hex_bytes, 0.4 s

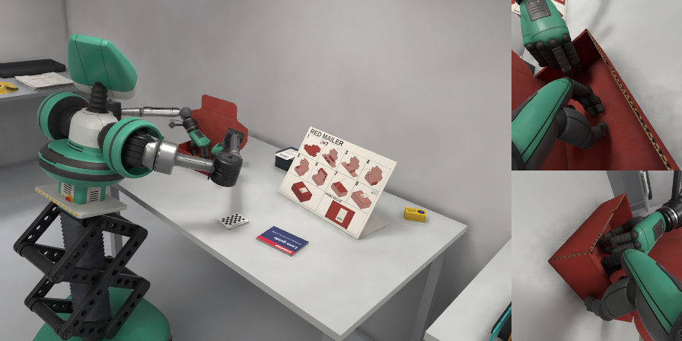R -92 822 1829, 24 90 35, -83 0 55, 24, tips 15 27 124, 24 67 126, 6 66 125, -10 39 61, -22 39 59. L -208 842 1905, -1 100 -1, -78 0 62, 15, tips 16 -33 123, 23 -63 124, 6 -64 124, -10 -40 65, -22 -39 59. Base. Camera 858, 3 42 91, 100 -6 0

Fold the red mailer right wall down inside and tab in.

8157FC80A802812802A4C8007D280080082C8008008318007FD81482F800800800800800800800800800BE2800800800800800800800800800800800800800800800800800800
